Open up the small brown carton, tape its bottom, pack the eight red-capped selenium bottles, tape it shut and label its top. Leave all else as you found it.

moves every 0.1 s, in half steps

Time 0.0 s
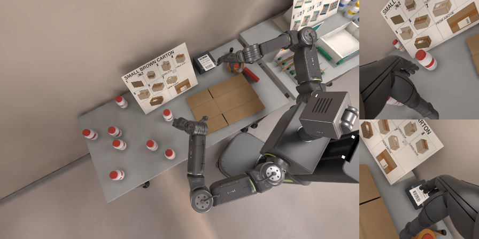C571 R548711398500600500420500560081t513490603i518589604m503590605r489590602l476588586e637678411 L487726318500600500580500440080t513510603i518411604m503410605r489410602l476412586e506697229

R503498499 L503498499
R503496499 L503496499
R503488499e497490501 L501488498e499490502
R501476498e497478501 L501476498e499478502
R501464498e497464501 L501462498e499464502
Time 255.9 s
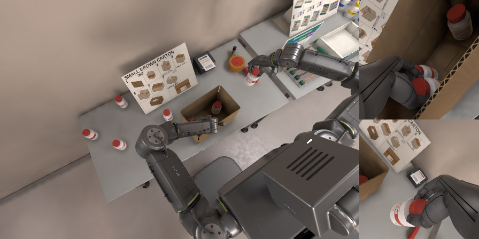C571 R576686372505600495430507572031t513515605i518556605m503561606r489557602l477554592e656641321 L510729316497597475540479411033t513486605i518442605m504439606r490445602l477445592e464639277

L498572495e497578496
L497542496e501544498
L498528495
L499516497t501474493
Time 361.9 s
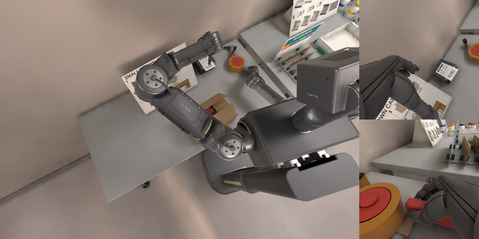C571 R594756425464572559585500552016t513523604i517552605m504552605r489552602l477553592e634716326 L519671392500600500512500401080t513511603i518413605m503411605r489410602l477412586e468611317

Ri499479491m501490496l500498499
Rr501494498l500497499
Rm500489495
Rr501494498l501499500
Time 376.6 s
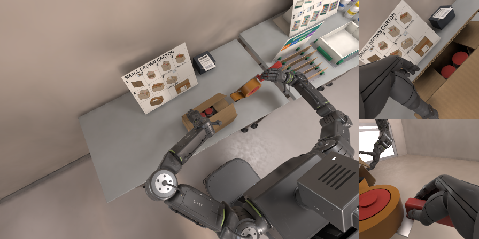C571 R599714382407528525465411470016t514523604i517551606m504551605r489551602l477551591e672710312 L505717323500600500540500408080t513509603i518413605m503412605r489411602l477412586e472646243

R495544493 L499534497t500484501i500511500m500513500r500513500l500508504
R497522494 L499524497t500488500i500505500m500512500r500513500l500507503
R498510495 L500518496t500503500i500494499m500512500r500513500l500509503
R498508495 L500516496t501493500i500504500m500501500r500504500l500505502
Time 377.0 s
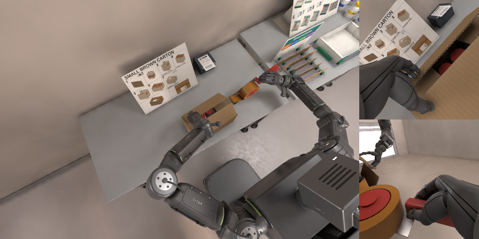C571 R598721381407529525465411470016t514523604i518551606m504551605r490551602l477551591e670712312 L505721323500600500539501408062t512497604i518419606m503425605r489427602l477422590e471648244

R497506496 L500518496i500505500
R497506496 L500518496
R497506496 L499518497t501492500i500504500m500502500l500501500
R497506496 L498518499t501492500i500505500m500504500r500503500l500503500
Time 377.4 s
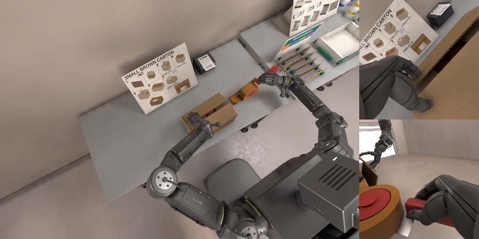C571 R598722381407529525464411470016t514523604i518551606m504551605r490551602l477551591e669713312 L505724323500600500539501408056t512493604i518424605m503424605r489427602l477425592e471650245

R497506496 L499520497t501491500i500506500m500504500l500504500
R497506496 L499520497t502489499i500506500m500505500r500504500l500504500
R497506496 L497520496t502488499i500506500m500505500r500503500
R497506496t502538481 L497520496t502487499i500507500m500505500
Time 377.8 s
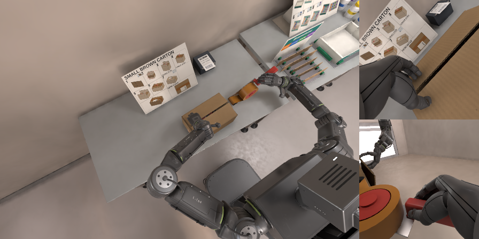C571 R597724381408529525464411470016t514523604i518551606m504551605r490551602l477551591e669714312 L505726323500600500539501408044t512486604i518429605m504429605r490432602l477430592e471651246

R498506495 L497520496t502487499i500508500m500506500
R498506495 L497520496t502487498i499509499m500506500
R498506495 L499522497t501489498i499511499m500507500
R497506496 L499522497t501491497i499511498m500505499
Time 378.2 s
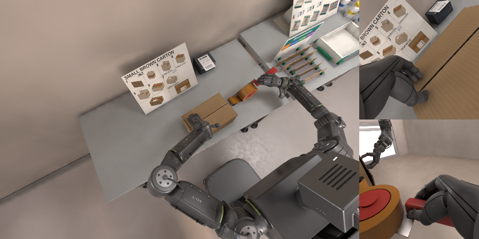C571 R597725381408529525464411470016t513523604i517551606m504551605r490551602l477551591e668714312 L505729323500600501539501408027t513475603i517436605m504436605r490432602l477430592e471653246

R497506496 L500522496t500498499i500506499m500502499
R497506496 L500522496t500503501i500501500m500499500
R497506496 L500520496t500507502i500499501
L500516496t500509502i500497501m500498501
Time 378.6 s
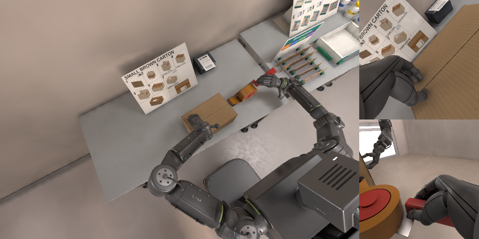C571 R597727381407529525464411470016t513523604i517551606m504551605r490551602l477551591e668715312 L505731323500600501540501408023t513473602i517439604m504437604r490432602l477430592e471655247

Lt500510502m500497501
Lt500510502i500496501
Lt499510502
Li501495501
hold
Lt499510502
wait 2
R496496498
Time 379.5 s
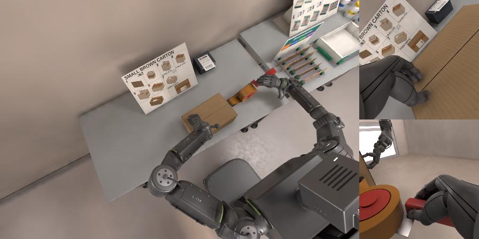C571 R597727381408529525464411470016t513523604i517551606m504551605r490551602l477551591e667715312 L505731323500600501540501408027t513477603i517439605m504436605r490432602l477430592e471655247

hold
hold
hold
R497496496t501537482m501492496r500495498l500497499 Lm500497501
R491498491504496502500
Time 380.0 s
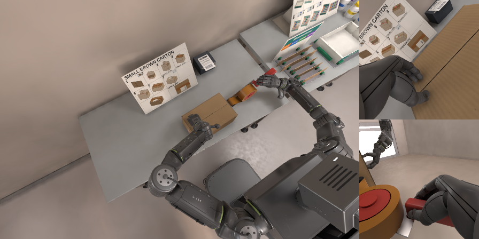C571 R597727381408529525464411470016t513523604i517551606m504551605r490551602l477551591e667715312 L505731323500600501540501408027t513477603i517439605m504436605r490432602l477430592e471655247

R483498486506494501500
R479500484505494503500
R479502484
R483504486500500504500
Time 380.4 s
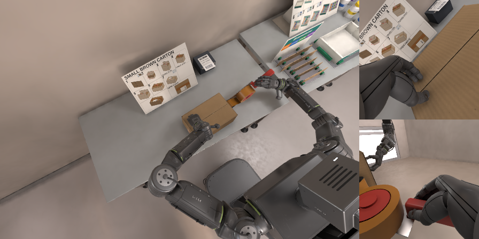C571 R594727378407528523466412467016t513522604i517551606m505551605r490551602l476551591e666716312 L505731323500600501540501408027t513477603i517439605m504436605r490432602l477430592e471655247

R484506487497500505500
R485504490
R485504490497500505500l502496499
hold
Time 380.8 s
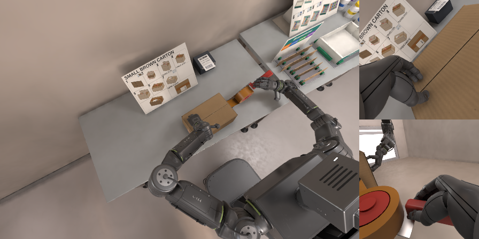C571 R592728377406526523467411468016t511521605i517549605m505550605r490551602l477552591e665717311 L505731323499600501540501408027t513477603i517439605m504436605r490432602l477430592e471655247

R490500492t504539481i499484492m499493497l502496499
hold
Rt506540481i500486494m500494498r500496499l501496499
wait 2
R492498493t507540481m500494497r501495498
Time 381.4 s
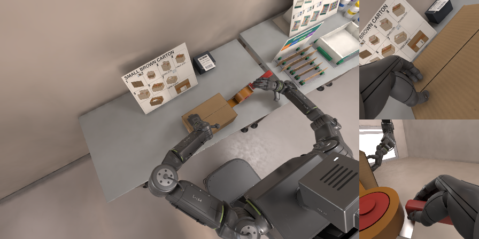C571 R592729377406526524467411468016t510521605i518549605m505550605r489551602l477552591e665718311 L505731323499600501540501408027t513477603i517439605m504436605r490432602l477430592e471655247

R489496492
R489490492
R490482492
R492476493t508541481i499487494r500496499
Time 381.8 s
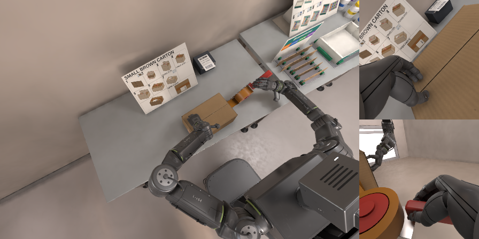C571 R591728377407526524467411468016t510520605i518548605m504550605r490551602l477553591e666718311 L505731323499600501540501408027t513477603i517439605m504436605r490432602l477430592e471655247

R495474493m500495498
R495480493t509541480i499488495
Ri499489495
Rt510542480r500495498
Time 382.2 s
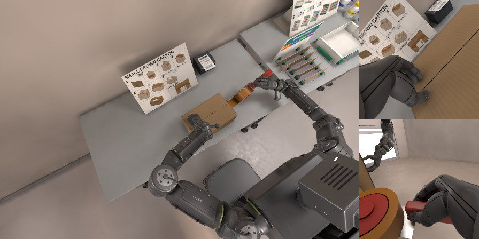C571 R591725377407527524466412468017t510519605i517547605m504550605r490551602l477553591e667717310 L505731323499600501540501408027t513477603i517439605m504436605r490432602l477430592e471655247

hold
hold
R496484495t511542480m499496498l500496499
R496472495
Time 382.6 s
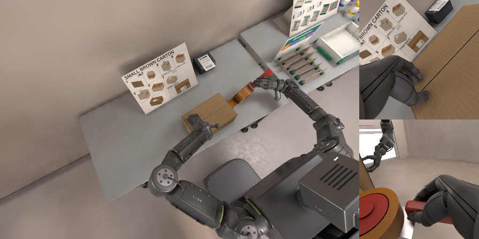C571 R591724377407527524466412468017t510519605i517547605m504550605r490551602l477553591e668716311 L505731323499600501540501408027t513477603i517439605m504436605r490432602l477430592e471655247

R496462495
R494456494
R494456494l500495499
R494458494
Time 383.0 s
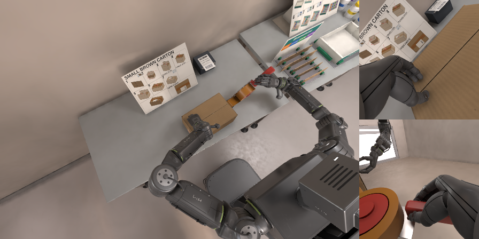C571 R591719377407527524466412467017t510519605i517547605m503550604r490551602l476552591e670714311 L505731323499600501540501408027t513477603i517439605m504436605r490432602l477430592e471655247

R494468494t511542479
hold
Rt512542479r500496499
hold
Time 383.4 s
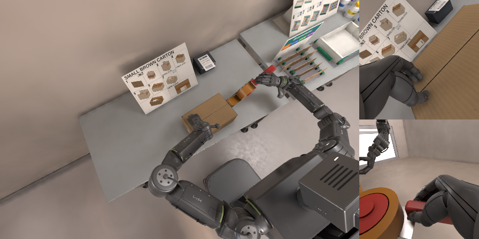C571 R591716377407527524466412467017t511519605i517547605m503550604r489551602l476552591e671713311 L505731323499600501540501408027t513477603i517439605m504436605r490432602l477430592e471655247

hold
Rl500495499
R497494496i500490495
R505488503
R514478508498498504500
R509466505505498496500i499488495r501495498
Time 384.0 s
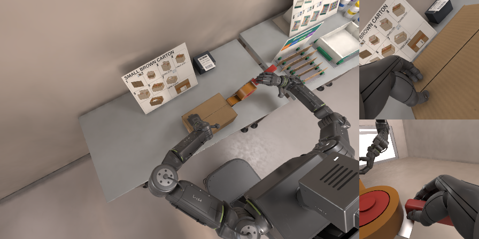C571 R592715377407527523467412468016t516523604i518552605m503551605r489550602l476550591e671712311 L505731323500600501540501408027t513477603i517439605m504436605r490432602l477430592e471655247

R499454497510498485500t506537481i499480492m501493497l500496499
R491448491515500476500t500532484i499474489m501490496r501495498l501496499
R485444485518500471500t498532484i496473488
R483442481521500470500t496534483m500492496r500496498l502497499
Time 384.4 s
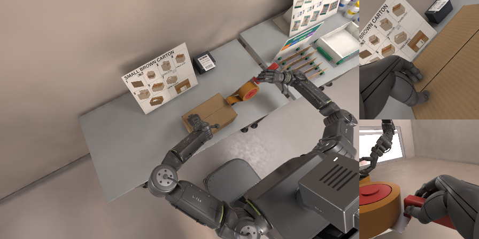C571 R591708377410535525458418462014t521525604i519554606m504551605r490548601l476547590e675705313 L505731323500600501540501408027t513477603i518438605m504435605r490432602l477430592e471655247

R479442480522500469500t496534483i498476489r500497499l502498500
R472444476522498469500
R464446474525498466500
R459448471525498466500t496534483l503497499
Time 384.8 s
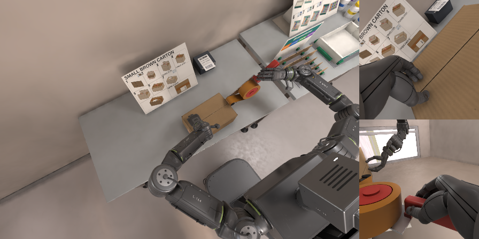C571 R588702374416545529446429454015t520525604i518554606m503551605r490548601l477546591e680694315 L505731323500600501540501408027t513477603i518438605m504435605r490432602l477430592e471655247

R455448469526498464500
R456448467526496464500t494534483l503498499
R456448467528496465500
R456450467528496465500
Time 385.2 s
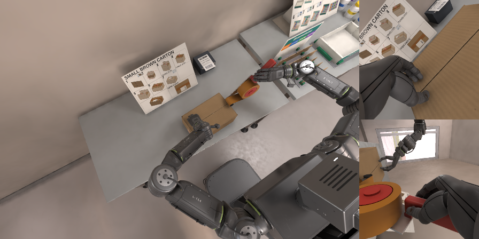C571 R581694370426558535434451443015t519525604i518554606m503551605r490548601l478546591e681683319 L505731323500600501540501408027t513477603i518438605m504435605r490432602l477430592e471655247

R455450466528498465500t494535483m501492497l502499499
R446454461526498464500
R435458456527500462500t493535483
R427464451526500462500
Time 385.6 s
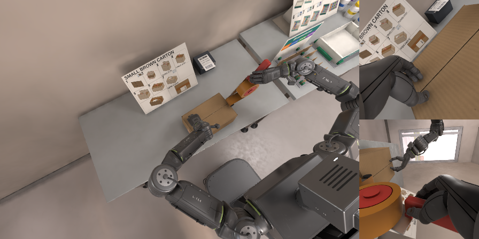C571 R575688365436565542428470437015t518524604i518553606m503551605r490548601l478546590e677681324 L505731323499600501540501408027t513477603i518438605m504435605r490432602l477430592e471655247

R423464449528502461500t493536481i499478490l502500500
R421466448528502461500
R425466450527502462500
R443474462520502472500
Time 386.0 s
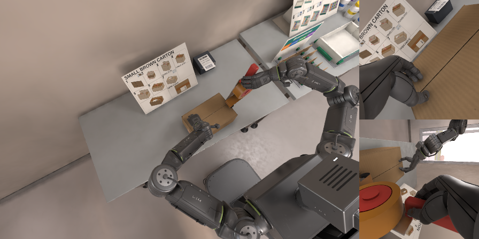C571 R563684358453571552424497435015t516524605i518553606m504551605r490549602l478548591e664682333 L505731323500600501540501408027t513477603i518438605m504435605r490432602l477430592e471655247

hold
hold
R497494494t494536482i498478491
hold
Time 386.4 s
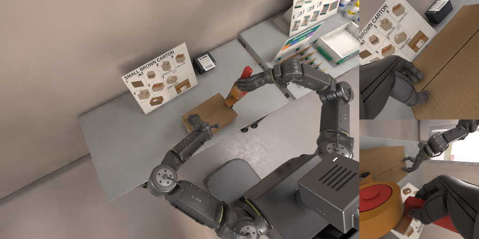C571 R559682355458572556424506435016t516524605i519553606m504551605r490549602l478548591e657681337 L505731323500600501540501408027t513477603i518438605m504435605r490432602l477430592e471655247

hold
R481500489510498494500
R466506484515498490500t494538481i496480491m500493497l500498499
R464510483516498488500
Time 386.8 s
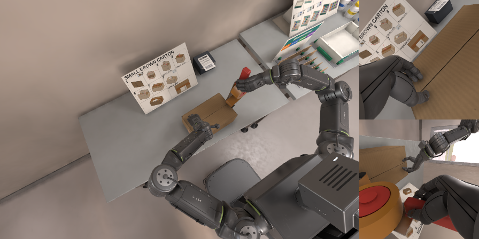C571 R557682354459571558424509435016t514523605i519551606m504551605r490550602l478549591e655681338 L505731323499600501540501408027t513477603i518438605m504435605r490432602l477430592e471655247

R474514488
R489516494t497537481m501492496
R496516495
R491510491
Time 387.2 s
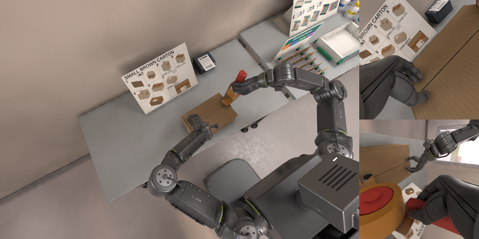C571 R554684353461570560425515435016t512523605i513552605m503551605r490549602l478548590e652682339 L505731323500600501540501408027t513477603i518438605m504435605r490432602l477430592e471655247

R481506485501500498500
R472504480502500496500
R467504477l500499500
R464504478e466494511
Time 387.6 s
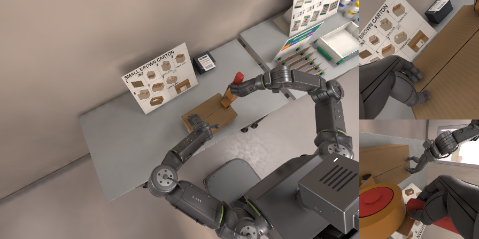C571 R551685351462570561425516436016t511523605i513552605m504551605r490550602l477548591e649682340 L505731323500600501540501408028t513477603i518438605m504435605r490432602l477430592e471655247

R463504475e469490511
R463504475e469488511
R462504474e465492510 Le503500506
R462504474t502537481i503481492m500493497l500497499
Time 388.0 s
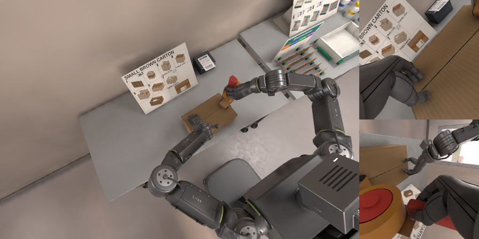C571 R546685348462569561425516436016t509522604i513551605m504551605r489551602l476550591e644680342 L505731323500600501540501408028t513477603i518438605m504435605r490432602l477430592e471655247

R462504477
R471504482
Rt504538481l501496499
hold
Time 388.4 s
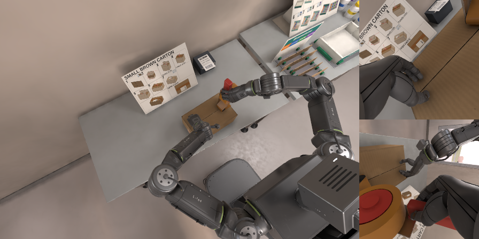C571 R541685345463569561425517436016t508522604i513551605m503551605r489551602l475550591e639680343 L505731323500600501540501408028t513477603i518438605m504435605r490432602l477430592e472654247

hold
hold
R484506487502506496500t505538482l500496499e484488505
R470508475506512494500e466474509 L500510496t499511501
